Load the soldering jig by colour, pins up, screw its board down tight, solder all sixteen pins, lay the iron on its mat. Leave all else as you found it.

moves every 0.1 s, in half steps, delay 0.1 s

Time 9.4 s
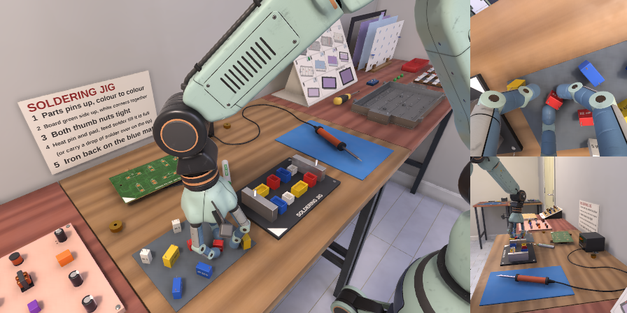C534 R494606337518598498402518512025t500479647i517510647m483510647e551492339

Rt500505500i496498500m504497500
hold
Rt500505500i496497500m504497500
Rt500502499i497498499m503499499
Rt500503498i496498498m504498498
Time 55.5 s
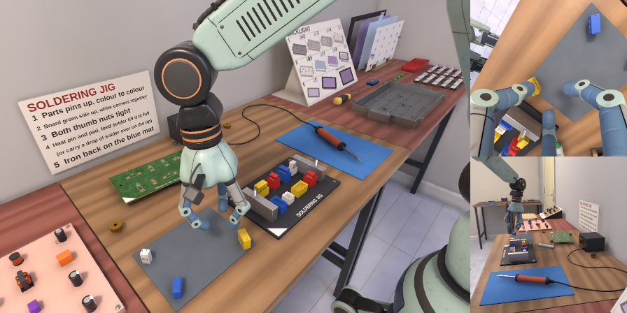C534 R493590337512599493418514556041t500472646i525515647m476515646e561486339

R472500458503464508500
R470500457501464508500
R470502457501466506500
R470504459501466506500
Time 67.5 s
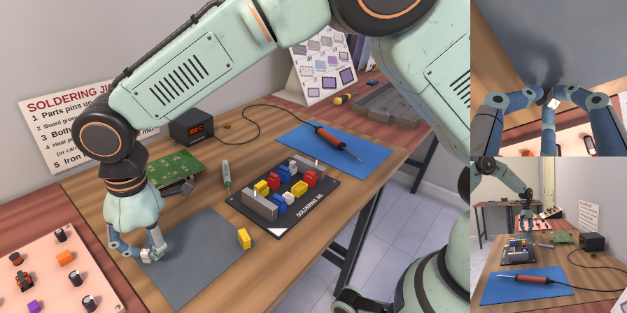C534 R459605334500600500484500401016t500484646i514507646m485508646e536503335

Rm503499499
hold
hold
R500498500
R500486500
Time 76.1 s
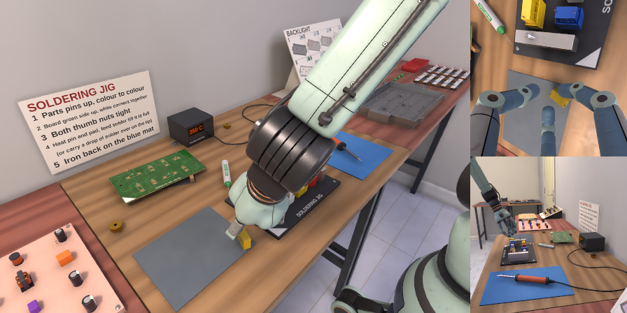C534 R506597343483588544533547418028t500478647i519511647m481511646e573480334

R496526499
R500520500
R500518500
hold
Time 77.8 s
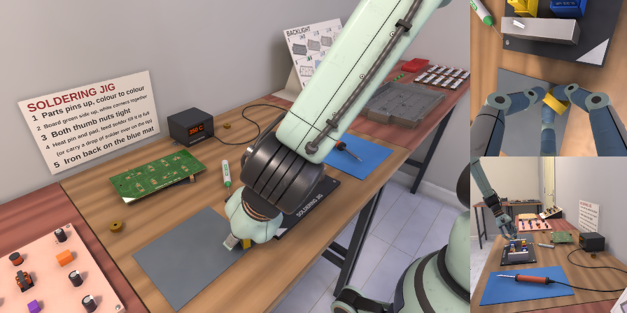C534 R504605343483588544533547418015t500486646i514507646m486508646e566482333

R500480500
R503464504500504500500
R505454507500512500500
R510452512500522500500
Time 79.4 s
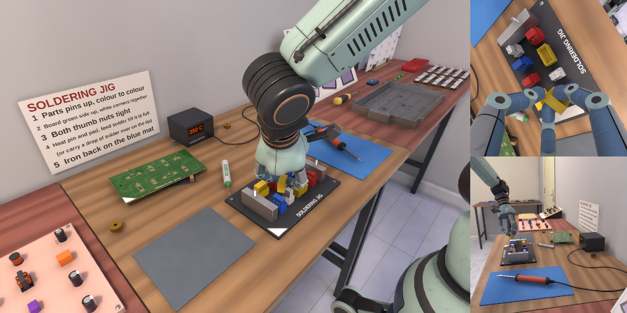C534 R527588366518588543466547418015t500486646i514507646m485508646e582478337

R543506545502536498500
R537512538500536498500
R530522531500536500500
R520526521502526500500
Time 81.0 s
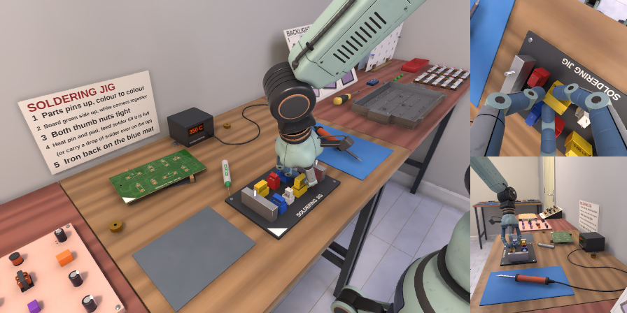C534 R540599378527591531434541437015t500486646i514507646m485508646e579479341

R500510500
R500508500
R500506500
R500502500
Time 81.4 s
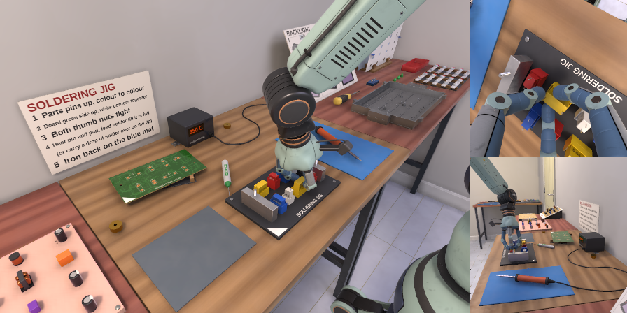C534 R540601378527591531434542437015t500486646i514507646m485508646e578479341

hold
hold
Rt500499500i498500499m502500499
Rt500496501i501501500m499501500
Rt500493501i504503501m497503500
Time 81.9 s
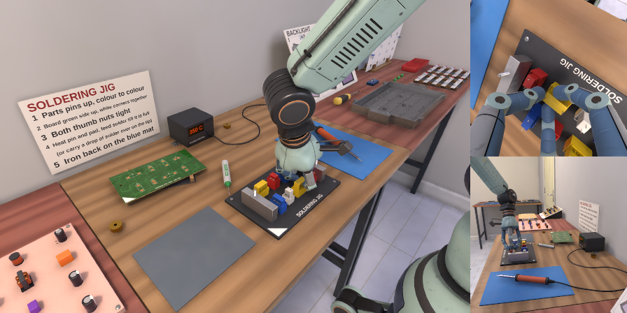C534 R540601378527591531434541437015t500486646i514507646m485508646e578479341

Rt500493501i505504501m496503501
Rm497502500
Rt500498500m498501500
hold
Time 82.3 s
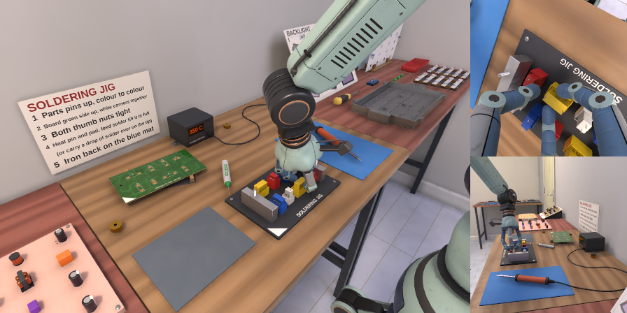C534 R540601378527591531434541437026t500479647i518510647m482510647e578479341

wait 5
R500494500
R500482500
R500474500494500503500
R500472502486500511500
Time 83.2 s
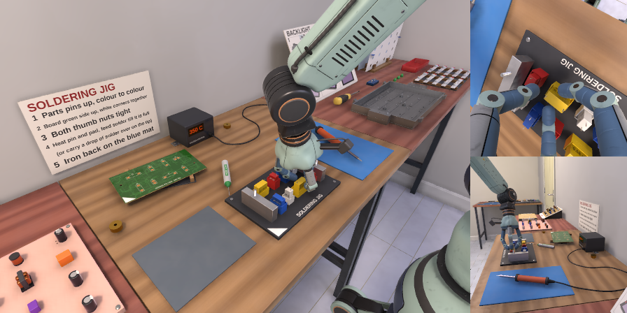C534 R540599378527591531434541437028t500478647i519511647m481511646e579479341

R503474504479500518500
R503478504477500520500
R503480504476502523500
R501480504476502523500
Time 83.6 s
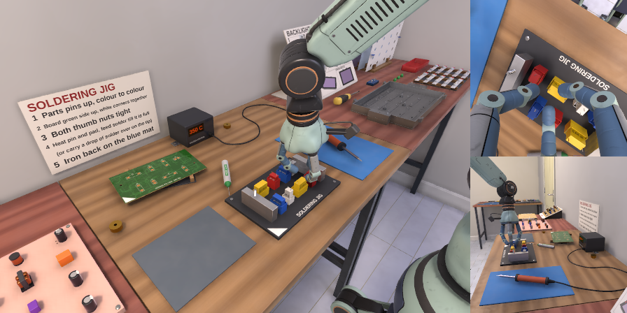C534 R540594378517597518431525432028t500478647i519511647m481511646e588476338

R503480504477500520500
R502486502482500515500
R500492502490500510500
hold
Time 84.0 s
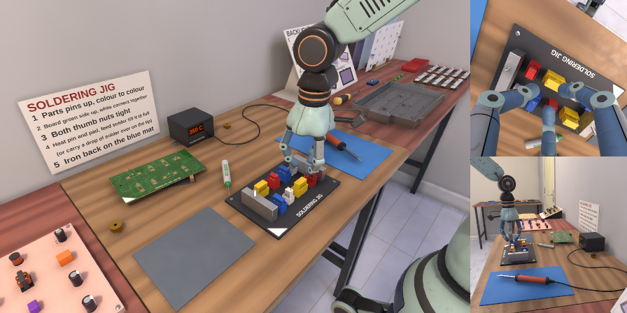C534 R540590378503600503428505431028t500478647i519511647m481511646e593475334

hold
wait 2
Rt500499500m499500500
Rt500487503i511506503m488507503
Rt500455503i537521503m462522503
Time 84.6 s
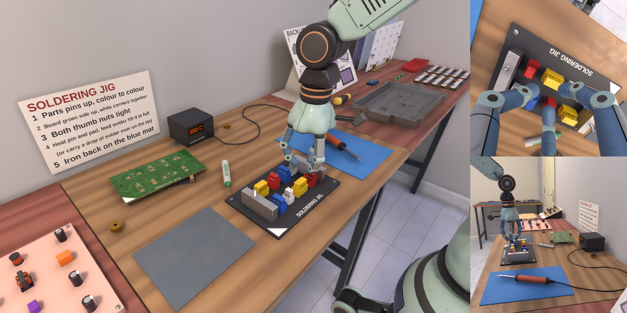C534 R540590378500600500428500431028t500478647i519511647m481511646e593475334

Rt500433493i561535492m442533494
Rt500435482i562536481m438536480
Rt500456478i544526477m456526477
Rt500477484m476514483
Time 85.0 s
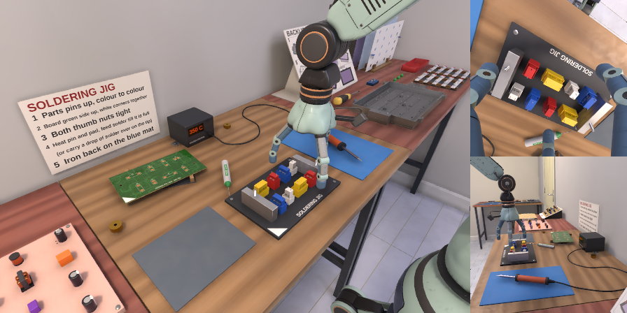C534 R540590378500600500428501431142t500414643i573542645m428541645e593475334

Ri509505492
hold
Rt500495494
Rt500499498
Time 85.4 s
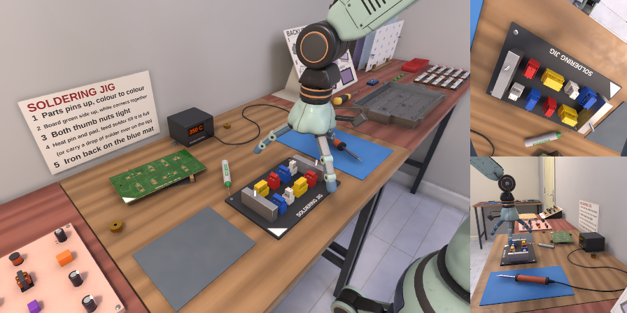C534 R540590378500600500428501431142t500392629i595555629m405555629e593475334

R500496500t500505504i495497504m505497504
R498484500t500505505
R494472501498502500500t500505504m505497503
R480474504498514500500t500506505i496498503m504497503
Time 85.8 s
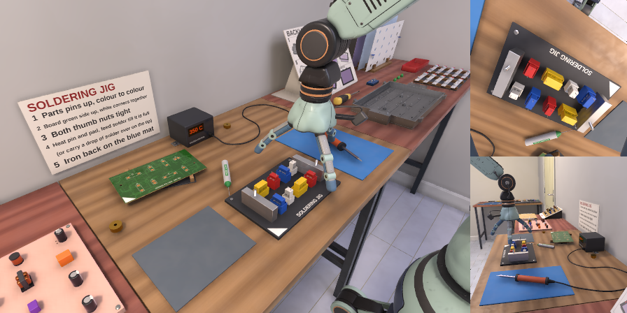C534 R540589378500600500428501431142t500394629i593554630m407554631e594475333

R463482511500526500500i496498503m504498503
R446492516500532500500i496498502m503498502
R432498518500536500500i497498501
R426502519500536500500t500502501i501500499m501500500
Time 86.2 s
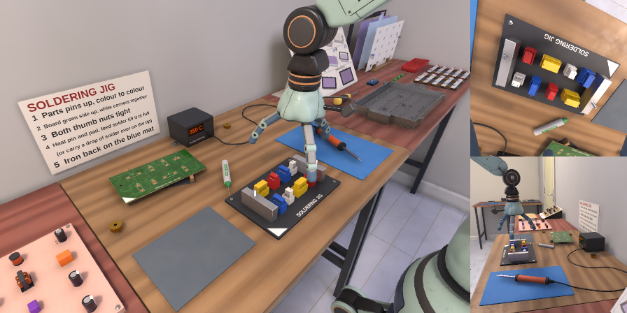C534 R534584379500600500420500441142t500400635i588551634m413550635e591476336

R424504520500536502500t500501500i499499501
R426504519500536502500
R428504519500536502500t500499499
R430504519500536502500t500499500
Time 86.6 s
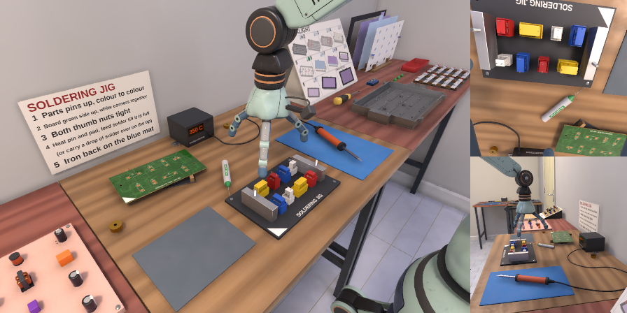C534 R516584384501600500405501468142t500402636i587550635m414550635e579479344

R430504519500538500500
R428504519500538500500
R430506519500536502500
R430506519500536502500
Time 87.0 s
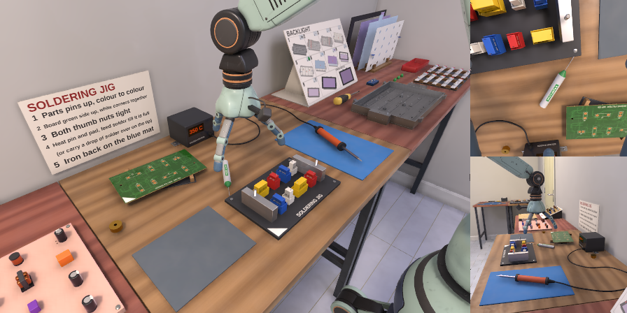C534 R500585388501600500400501496142t500401636i586549636m414550635e567485350

R430504519500536502500
R431504521500536502500
R431504521500536500500
R430504519500538500500
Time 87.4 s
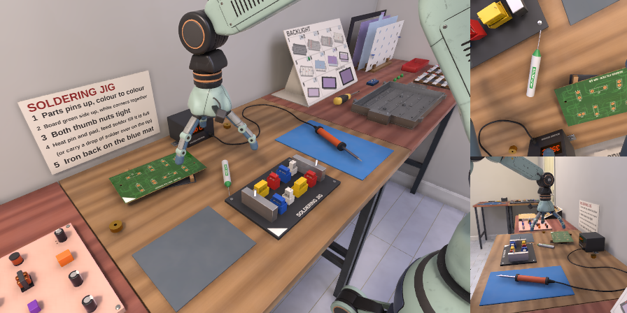C534 R487586392500600500402500520142t500401636i586549636m414550635e556493355

R430506517500538502500
R428506519500536502500
R429506521500534500500
R427508521502536500500
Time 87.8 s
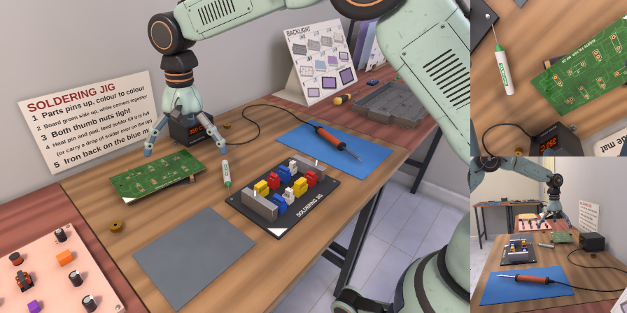C534 R470587397500600499413501550142t500401636i586549636m414550635e544504359

R426512519502536502500
R438518515500534502500
R453522512500532502500
R473524509500522502500
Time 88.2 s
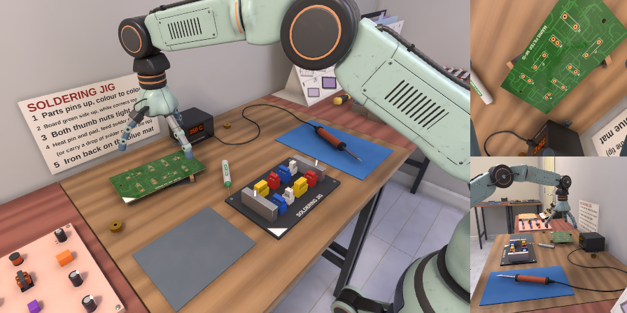C534 R455590401501600500430501571142t500401636i586549636m414550635e532521363

R485522505500512502500
R494512501
hold
R500500500
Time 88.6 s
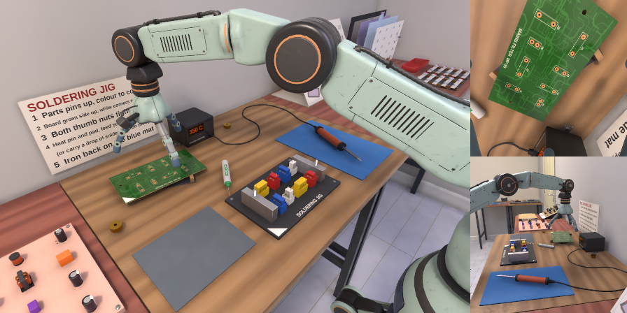C534 R450594402500600500438500579142t500401636i586549636m414550635e528528364

hold
R498502500
R493514497
R488528490
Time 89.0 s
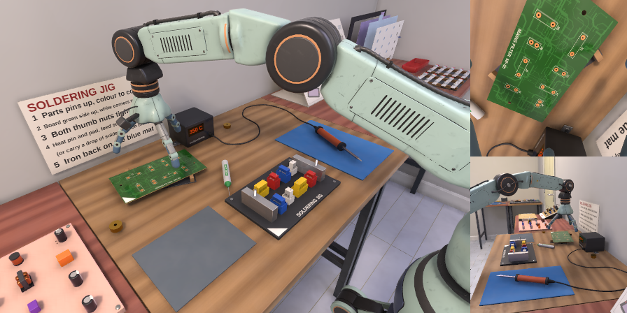C534 R450594402500600500438500579142t500401636i586549636m414550635e528528364

R481542485
R479550484
R484548489
R491536494
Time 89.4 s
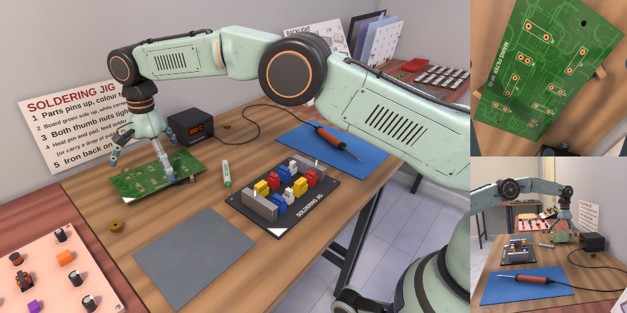C534 R447602399500600500438500579142t500401636i586549636m414550635e525533363

R498526498500500500500
R500522500
R500514500
hold
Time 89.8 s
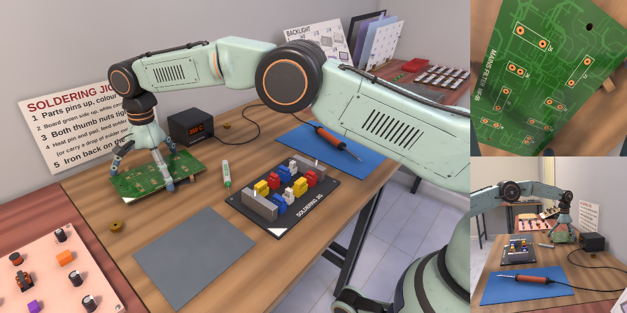C534 R446609398500600500438500578142t500401636i586549636m414550635e524536363

hold
Rt500507505i494497505m505497504
Rt500513509i489494509m510494509
Rt500513508i489494508m510494508
Rt500510506i494497504m510494508
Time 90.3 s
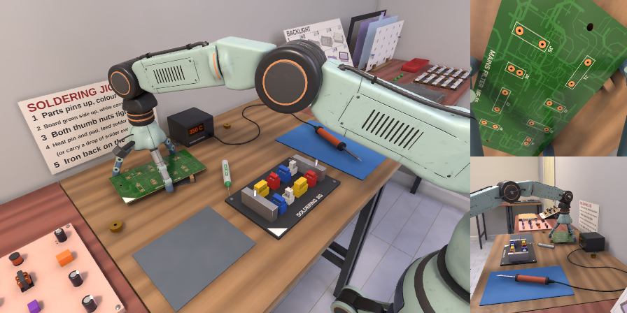C534 R446610398500600500438500578142t500410642i580546641m419547640e524536363

Rt500497498i494496504m506496504
Rm506496504
Rt500502500i495495503m505496502
Rt500506502i495496502m505496502
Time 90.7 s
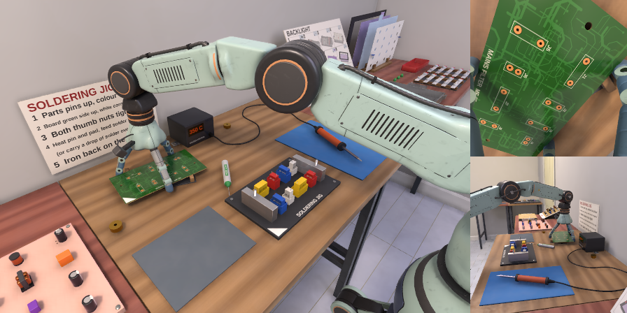C534 R446610398500600500438500578142t500407641i574544645m426544645e524536363

Rt500508504i494495503m506495503
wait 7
R500500500
R500492500
R500482500
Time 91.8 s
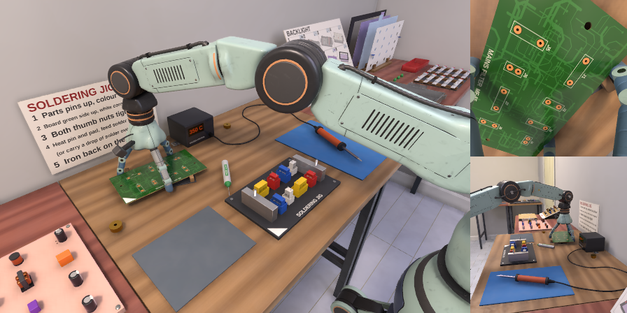C534 R446609398500600500438500578142t500409642i572543646m429543646e524536363

R500472500
R502468500
R508460499
R518450497500498498500
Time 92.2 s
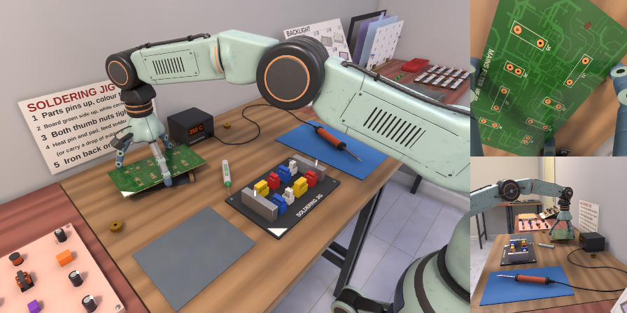C534 R446603398500600500438500578142t500409642i571543646m430543646e524535363

R537438493
R555434488500496500500
R576452484500496500500
R592476479500496500500
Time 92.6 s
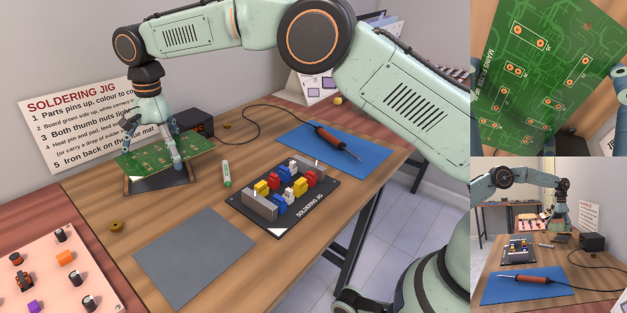C534 R455591396500600500436500577142t500409642i571543646m430543646e531520361

R598492478
R600498478500496498500
R600500480
R600498478498496498500
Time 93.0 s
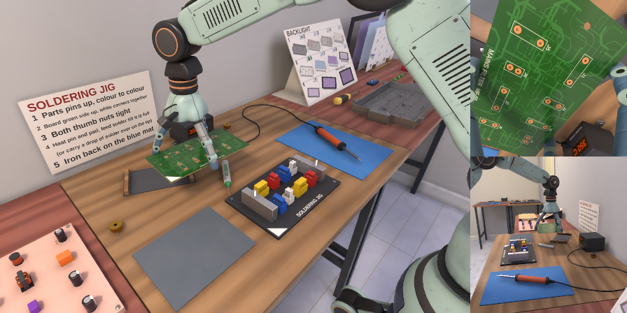C534 R477589392500600501434499575142t500409642i571543646m430543646e548499356

R598498478
R598500480500496498500
R600500478
R600498478500498498500
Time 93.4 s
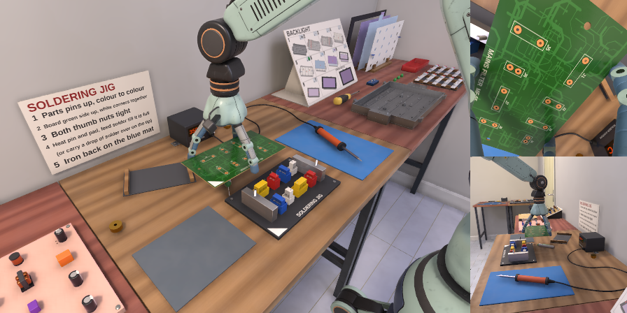C534 R498589387500600500432500573142t500409642i571543646m430543646e563487351

R598500478500496498500
R594506481
R578518484498498498500
R557528488498498498500
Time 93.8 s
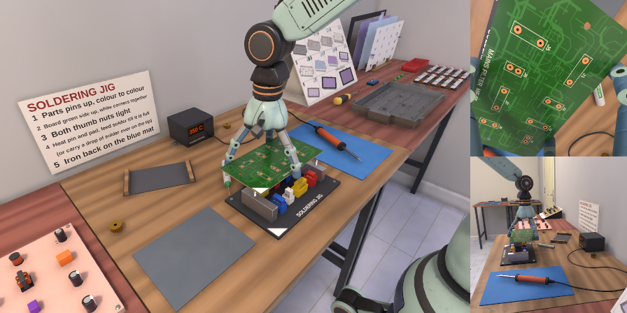C534 R519590383499600500431499572142t500409642i571543646m430543646e578480344

R533528494500498498500
R514522498
R502512500
R500504500500500498500
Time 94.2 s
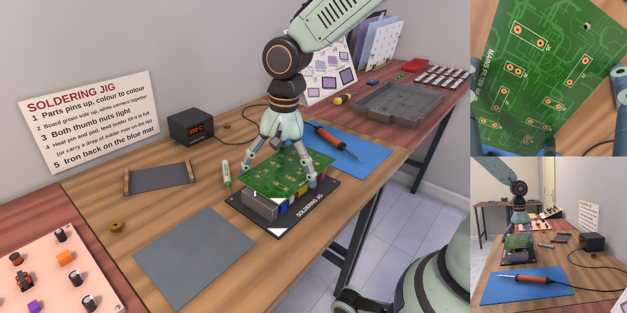C534 R525596381500600500430500571142t500409642i571543646m430543646e581479343

R500500500
hold
R498500500
R498506500
R496510501502500502500
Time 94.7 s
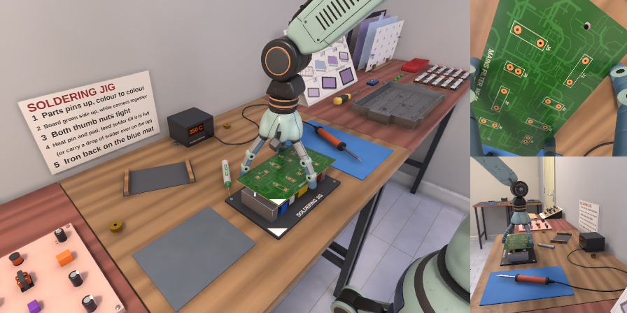C534 R525596381501600499430501571142t500409642i571543646m430543646e580479343

R498512502
R500512500
R500512500
R500512500
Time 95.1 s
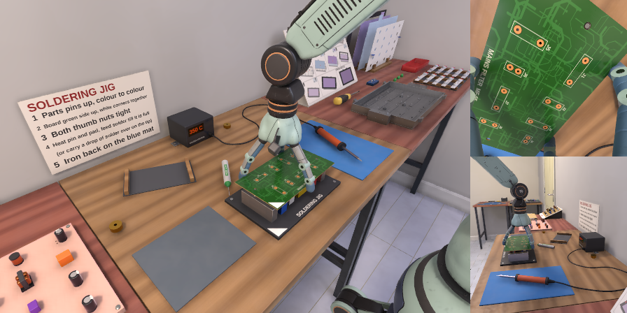C534 R525599382500600501430500571142t500409642i571543646m430543646e579480344

R500512500
R500510500
R500508500
R500508500
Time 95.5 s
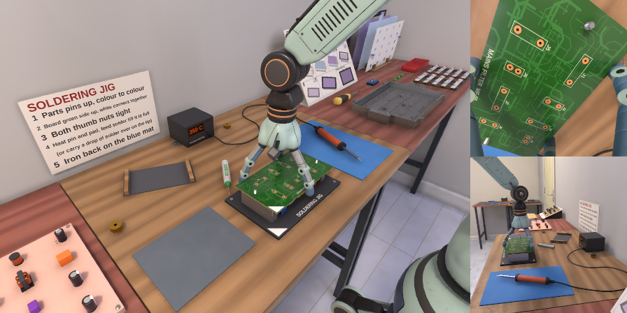C534 R525601382500600500430500571142t500409642i571543646m430543646e577480345

hold
hold
R500500500
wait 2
Rt500503501i502499499m498499499
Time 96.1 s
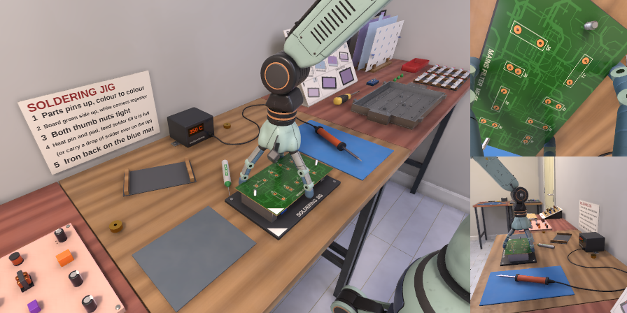C534 R525602382500600500430500571142t500409642i571543646m430543646e577481346

Rt500496496i510504493m489504493
Rt500491493i515507489m484507489
Rt500491493i515507489m485507489
hold
Ri504502497m496502497
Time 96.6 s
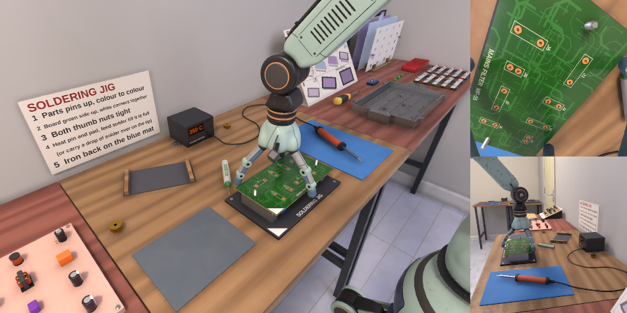C534 R525602382500600500430500571142t500401636i583549637m416548637e577481346

hold
hold
Rt500501501
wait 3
R500492500
R500482500
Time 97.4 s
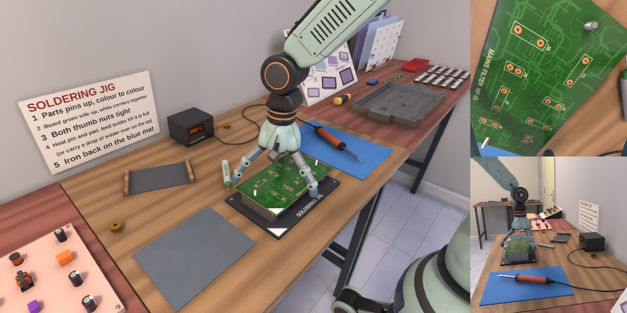C534 R525602382500600500430500571142t500400634i587551634m412551634e577481346

R500474500
R500468500
R500474500
R500482500
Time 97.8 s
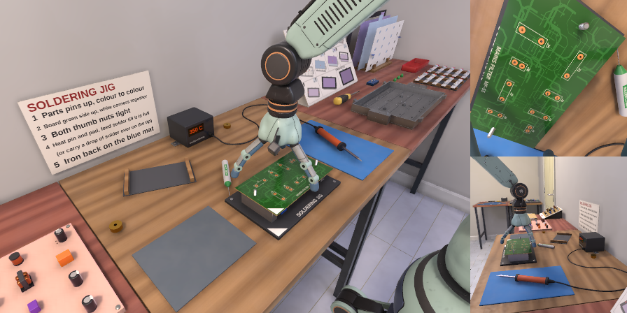C534 R525597382500600501430500571142t500400634i587551634m412550634e580479344

hold
hold
hold
R498486500t500512509i490494509m510494508
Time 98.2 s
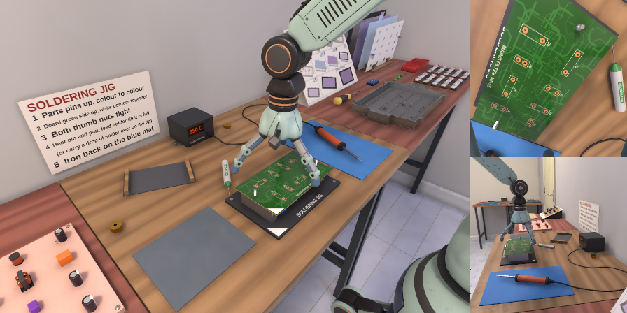C534 R525595382500600500430500571142t500400634i587551634m412550634e581479343

R496472499500498500500
R480470491500488500500t500512508i489494508m510494508
R461474485500478500500t500511506i487492507m511494507
R435484477500472500500t500509503i487493504m511494505
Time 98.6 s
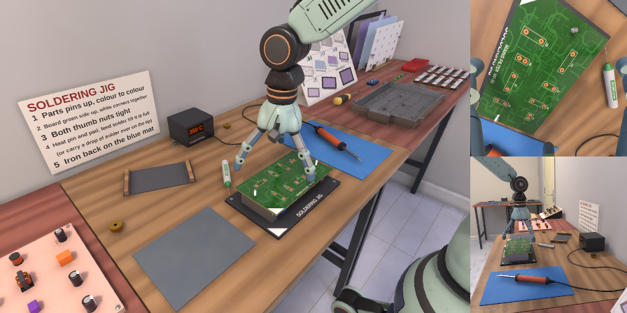C534 R523590381500600501427499569142t500411643i578545642m421545641e582478342

R416492473500468500500t500507502m511494503
R409498470498466500500t500505500i489493501m509495501
R411500467498464500500t500504500i489493500m511494500
R411502467500462500500t500505500i489493500m511494500
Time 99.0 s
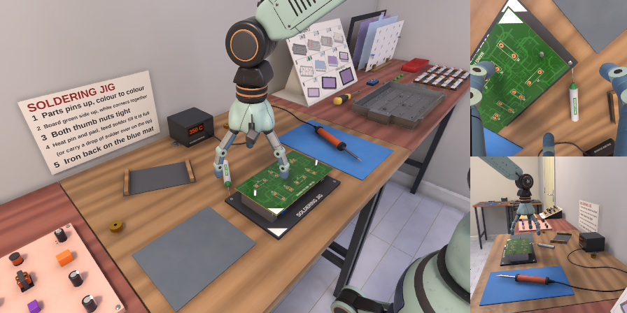C534 R506588375500600500413500550137t500422647i564538646m434538646e574481344

R411502469500464502500t500510500i489494500m511494500
R411500469498464502500t500510500i489494500m511494500
R411500469498464502500t500509500i489494500m511494500
R411502469500464500500t500508500i489494500m511494500
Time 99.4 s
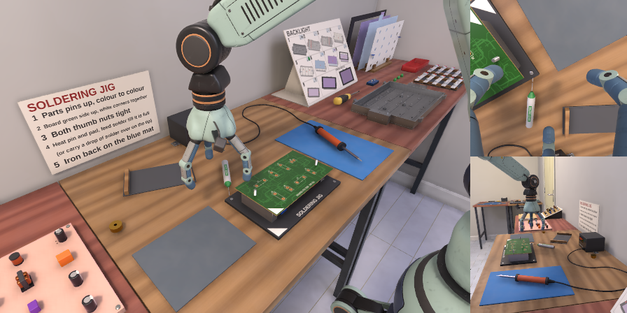C534 R487588369500600500403500524109t500432647i551529646m448531646e561487346

R413502469500462500500t500509500i489494500m511494500
R411500469500462502500t500509500i489494500m510494500
R413500469500464502500t500510500i490494500m510494500
R411502469500464502500t500510500i490494500m510494500
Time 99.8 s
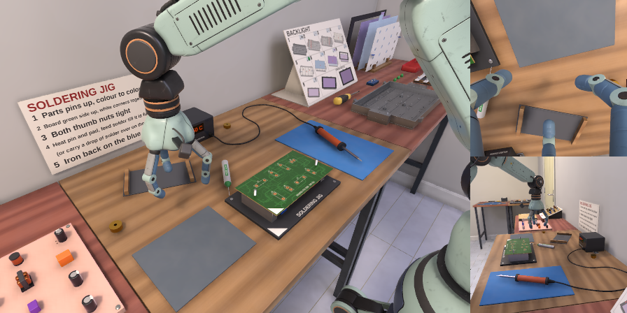C534 R468588362501600500400501496082t500443647i538522646m460523646e547496345

R409504468500464502500t500510500i490494500m510494500
R413510471500464500500t500512500i491494500m510494500
R420518474498464500500t500512500i496497500m509495500
R437532479498468502500t500512500i496498500m504497500
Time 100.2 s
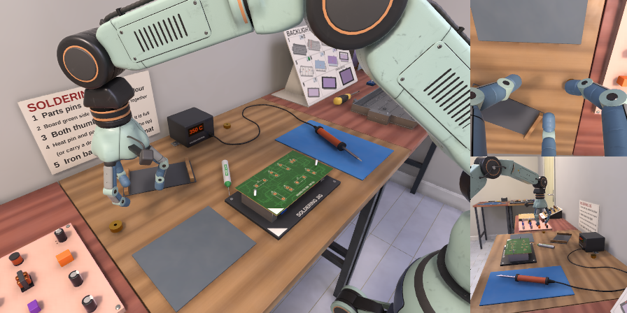C534 R448589355501600500405501469056t500455647i526515647m472517647e532510343

R457542485500472502500t500512500i498499500m503498500
R476538492500480502500t500503499i496498499m503498499
R489530496t500510497i485491494m516491494
R498516498500498502500t500503499i497498499m503498499
